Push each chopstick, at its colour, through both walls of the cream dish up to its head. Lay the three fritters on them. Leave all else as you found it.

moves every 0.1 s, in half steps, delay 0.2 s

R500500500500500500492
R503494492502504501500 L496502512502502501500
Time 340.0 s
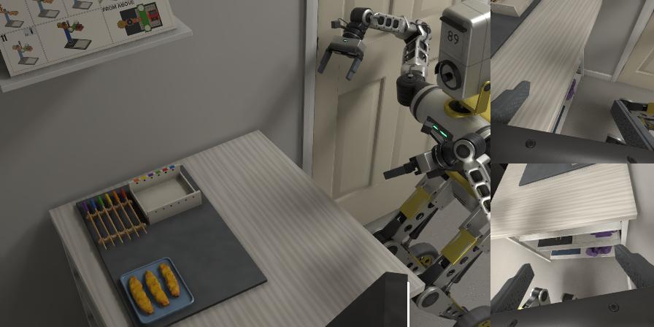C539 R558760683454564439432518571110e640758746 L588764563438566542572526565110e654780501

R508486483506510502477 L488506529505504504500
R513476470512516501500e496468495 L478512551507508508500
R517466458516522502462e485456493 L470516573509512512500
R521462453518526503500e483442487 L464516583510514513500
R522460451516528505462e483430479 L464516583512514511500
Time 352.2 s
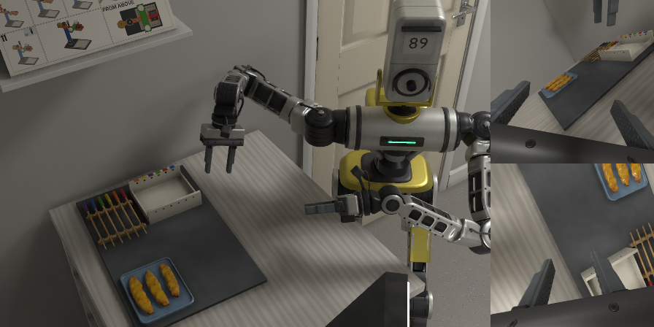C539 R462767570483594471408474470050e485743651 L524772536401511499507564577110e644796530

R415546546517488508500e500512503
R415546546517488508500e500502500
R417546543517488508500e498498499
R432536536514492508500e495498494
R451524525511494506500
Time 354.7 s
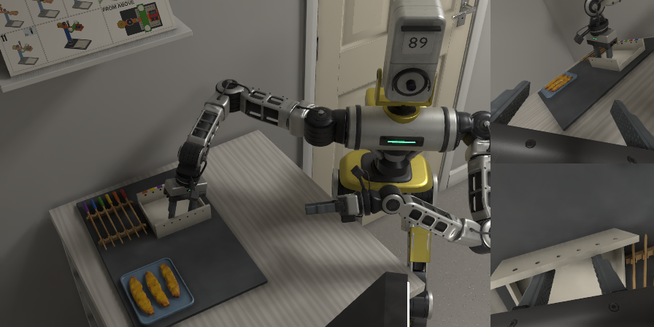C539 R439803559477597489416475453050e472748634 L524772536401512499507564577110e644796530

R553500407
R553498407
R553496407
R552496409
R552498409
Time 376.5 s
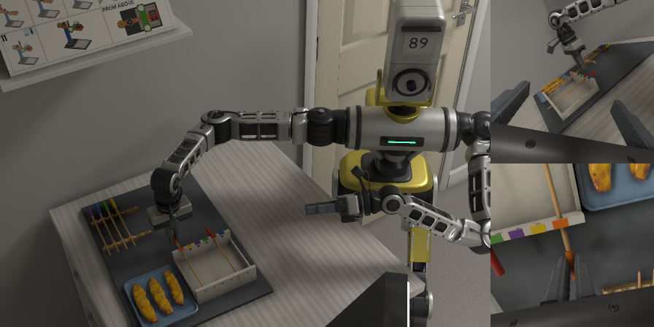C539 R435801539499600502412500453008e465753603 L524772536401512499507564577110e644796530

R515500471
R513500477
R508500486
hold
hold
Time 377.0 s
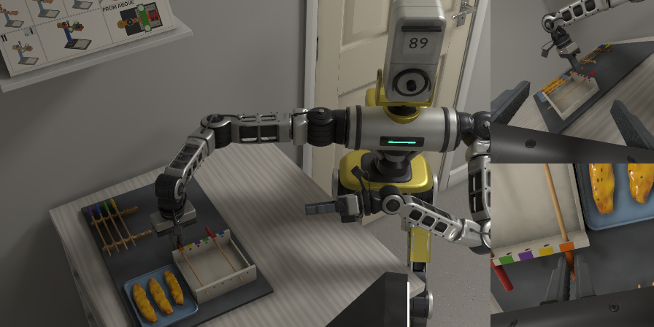C539 R438801533499600502412500453008e465753599 L524772536401512499507564577110e644796530

R501500498
hold
R501500498500500500510
R501500498500500500505
R501498498
R499484502
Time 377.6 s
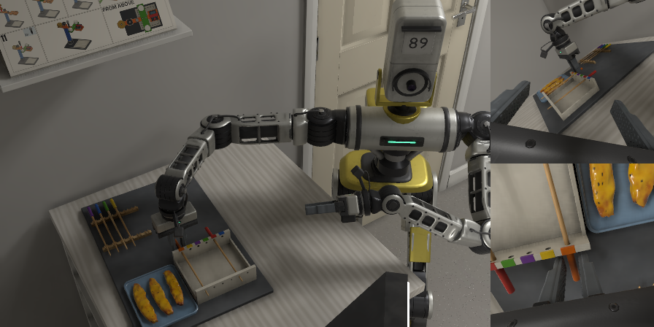C539 R439801532499600502412500453013e465753599 L524772536401512499507564577110e644796530

R492468507499500502500
R475462526496500505500
R455466546494500508500
R439478564494500511500
R429490574493500512500
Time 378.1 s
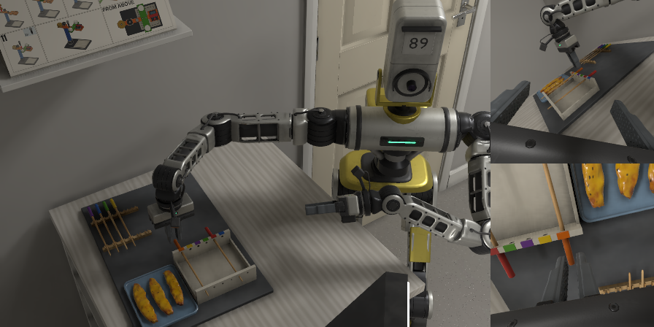C539 R433794538496600499412496453013e465752603 L524772536401511499507564577110e644796530

R426498577492500514500e507508560 Le500500500
R426500577492500514500e509512554
R425500576492500514500e511508548
R426500577493500515500e512506544
R426502577493500515500e511504541
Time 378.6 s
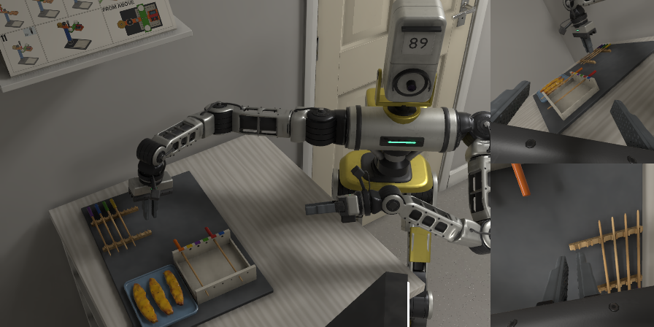C539 R413793559483598492413481454013e467754618 L524772536401512499507564577110e644796530

R426506577492500514500e510506533
R427512575492500514500e508510526
R430516572492500514500
R442516559493502512500
R458512541496502509500
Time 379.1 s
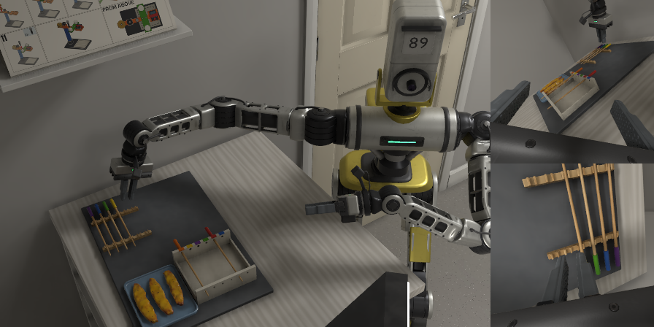C539 R393795580471594484417467456013e469755627 L524772536401512499507564577110e644796530

R480504520
hold
R500500500
hold
R500502500
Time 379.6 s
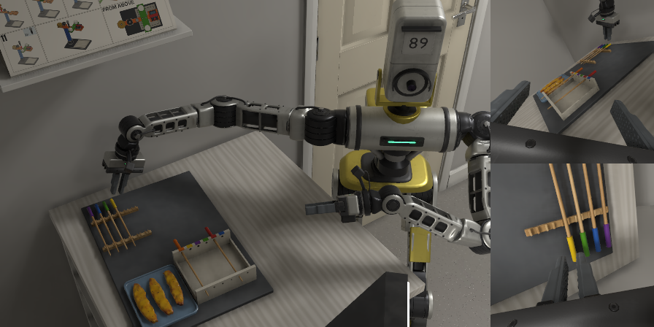C539 R388797586467593483418463457013e469756628 L524772536401512499507564577110e644796530

R495512496
R492524494
R488534493500498500500
R486538492
R489534492
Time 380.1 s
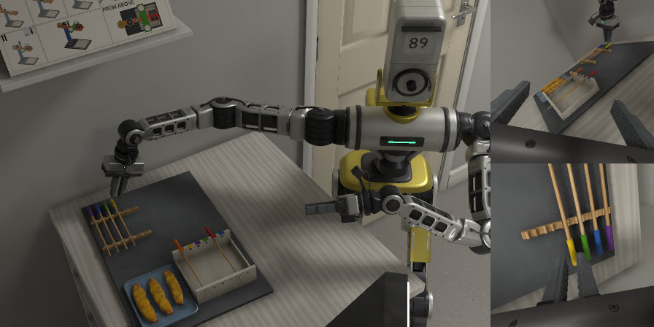C539 R386801585467593483418463457013e469756626 L524772536401512499507564577110e644796530

R491528496
R492518497
R497510498
R498504499
hold
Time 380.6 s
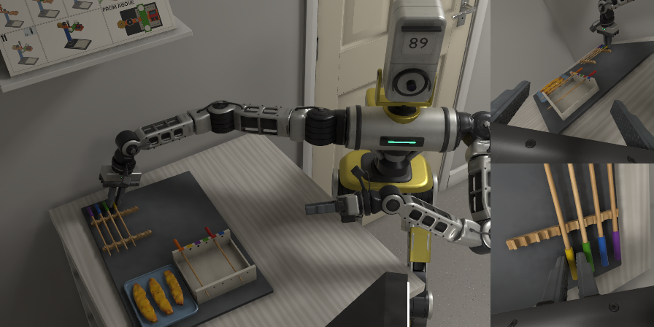C539 R384808583467593483418463456013e468756622 L524772536401512499507564577110e644796530

hold
R500500500500500500487
hold
hold
hold
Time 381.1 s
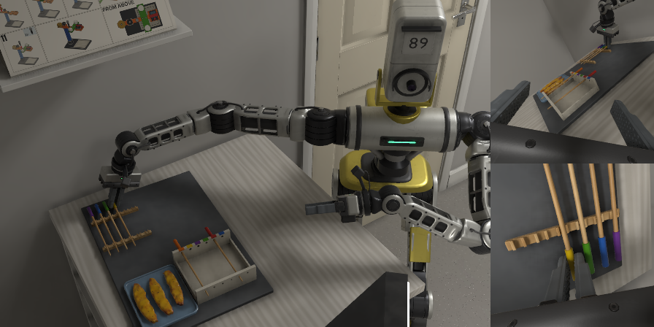C539 R383808583467593483418463456008e468756622 L524772536401512499507564577110e644796530

R500498500
R500490500
R503480500
R517466498502500497500
R536456495504500491500
R566462490508500483500e507500520
R589474485513500477500e505502519
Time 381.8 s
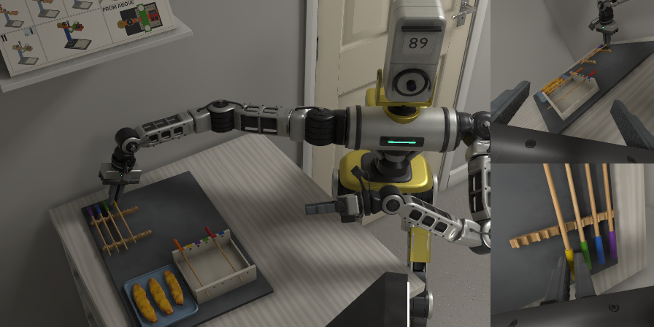C539 R386802583469594484418465456008e468755624 L524772536401512499507564577110e644796530

R601488484515500474500e505500516
R605500484516500472500e505498514
R597510486513500473500e504498511
R581516486511500476500e504504505
R554520491508500483500
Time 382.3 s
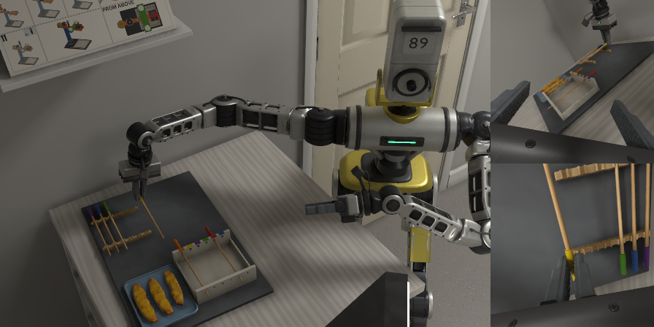C539 R411798579489599495412488453008e470755629 L524772536401512499507564577110e644796530

R532518494504500491500
R514512498
hold
R500500500
hold
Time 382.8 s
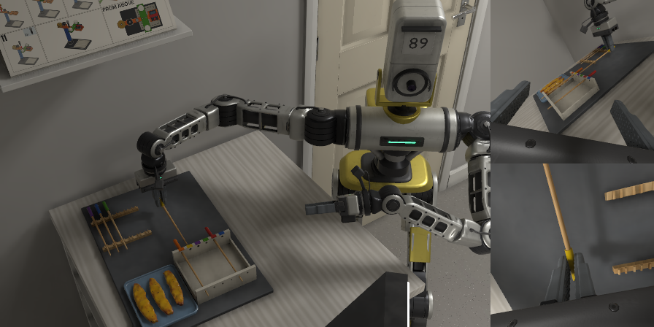C539 R421802577500600501412500453008e470756629 L524772536401512499507564577110e644796530

hold
R502500494
R504500488
R508500483
R511500478
R519500465
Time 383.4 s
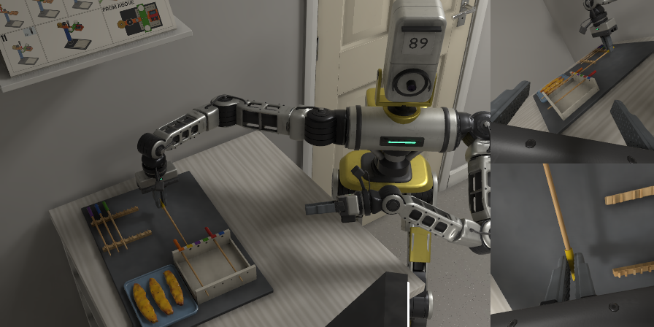C539 R422802575500600500412500453008e470755628 L524772536401512499507564577110e644796530

R528500451
R533500440
R537500432
R538500431
R538500431498500499500
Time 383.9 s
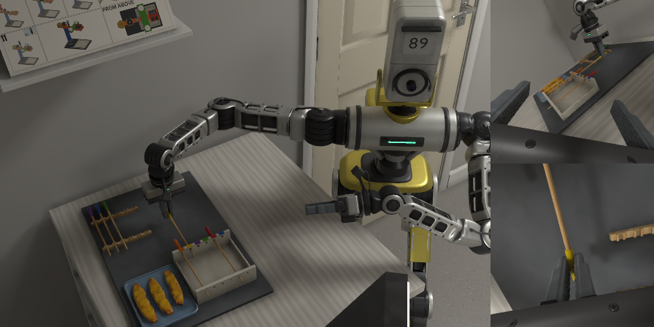C539 R430802561500600501412500453008e468754622 L524772536401512499507564577110e644796530

R535500434
R532500441
R523500457
R513500473
R506500489
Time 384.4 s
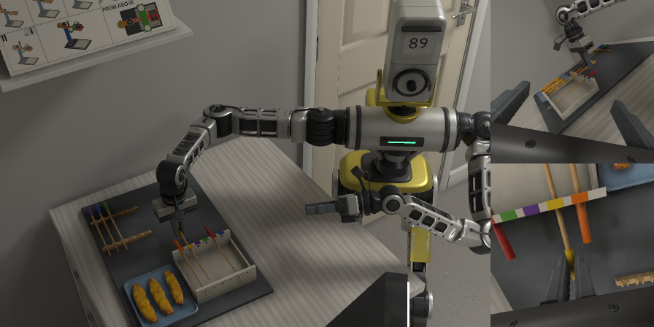C539 R439802544500600500412500453008e465753611 L524772536401512499507564577110e644796530

hold
R500500500
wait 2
R501500498
R505498494
R506498489
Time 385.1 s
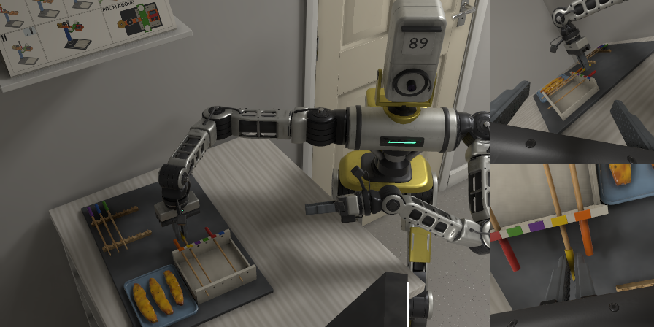C539 R440802543500600500412500453008e465753610 L524772536401512499507564577110e644796530

R507500485
R511500478
R516500472
R514500475
R508500483
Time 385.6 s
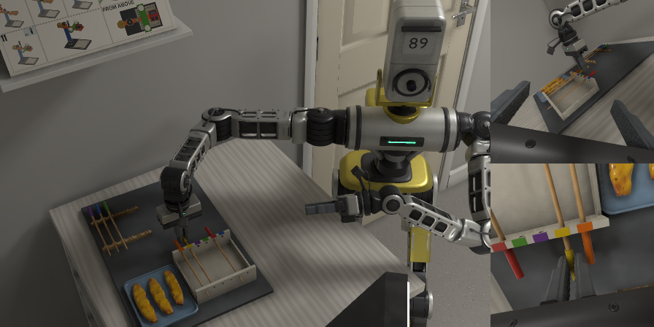C539 R442802538500600500412500453008e465753606 L524772536401512499507564577110e644796530

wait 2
R501500498
hold
R501500498500500500510
R501500498500500500505
hold
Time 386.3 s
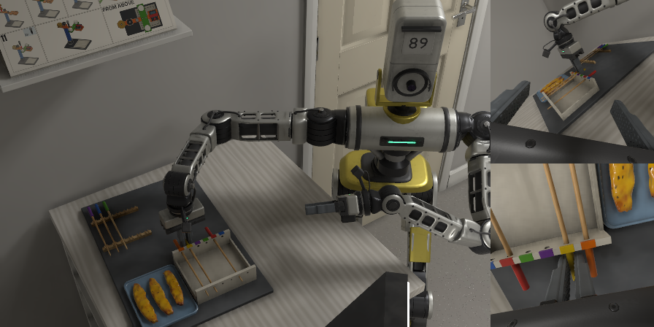C539 R443802536500600500412500453008e465753604 L524772536401512499507564577110e644796530

hold
hold
hold
hold
hold
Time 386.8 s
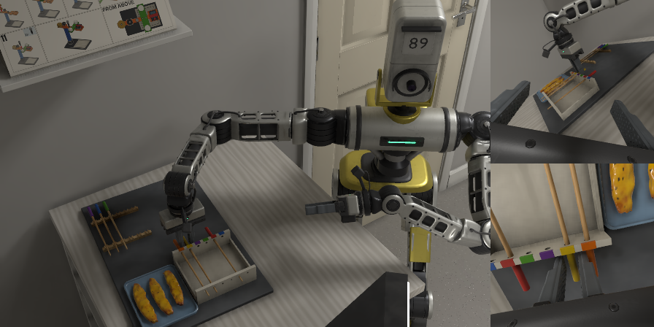C539 R444802535500600500412500453015e465753604 L524772536401512499507564577110e644796530

R500498500
R496484502
R490466507499500502500
R470462523498500506500
R446466542496500509500
R426478557493500512500
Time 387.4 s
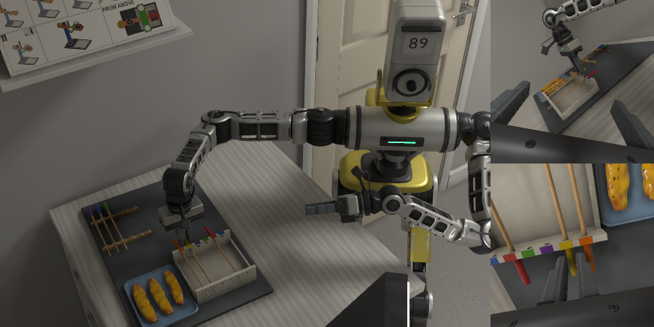C539 R442797537499600500412499453013e465752605 L524772536401512499507564577110e644796530

R418490565491500516500
R412498569492500517500e508512546 Le499500502
R411498568492500517500e507514538
R412500566491500516500e507512533
R412500569493500515500
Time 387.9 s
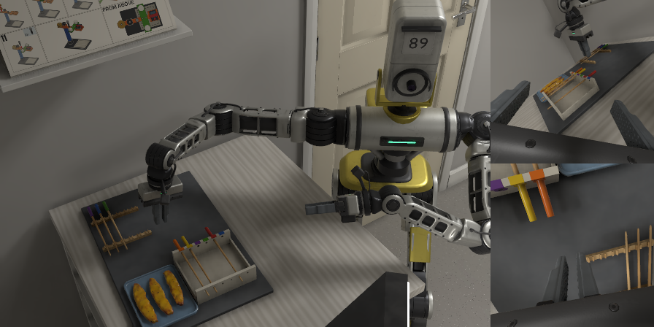C539 R420793553486599493413484454013e466754618 L524772536401512499507564577110e644796530

R412502569493500515500
R413506567492500517500
R412512566492502517500
R416518564492502517500
R433516552493500512500
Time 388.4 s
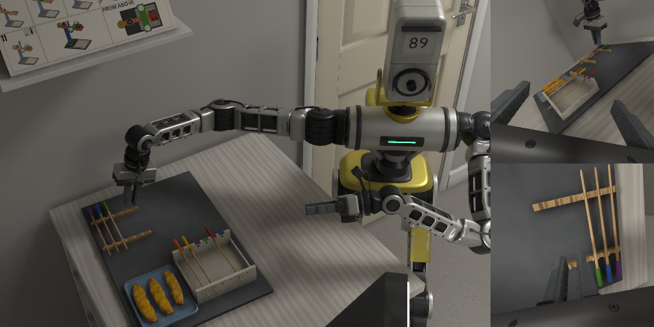C539 R396794572472595485416468455013e468755623 L524772536401512499507564577110e644796530

R452510536496500509500
R475504516498500506500
R494502505
hold
R500500500
